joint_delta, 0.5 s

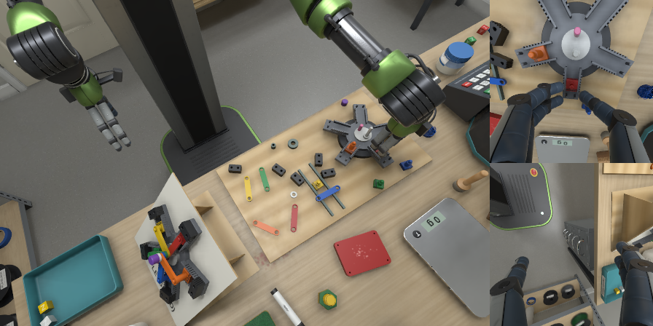R joints 0 -43 129 0 -109 0, 191 -221 164, 29 0 -96, 96 0 29, 126, tips 0 -75 146, 12 74 147, -12 74 147. L joints 7 18 59 -39 -76 -87, 559 344 81, 1 -3 -100, 0 100 -3, 22, tips 0 20 145, 12 -20 147, -12 -19 147. Torso joints 769. Base. Camera 685 -86 697, -40 15 -90, 50 86 -8

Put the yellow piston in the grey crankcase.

Ri500500500m500500500 L372449604513472438498t500499501i500502500m500501500 B500500500
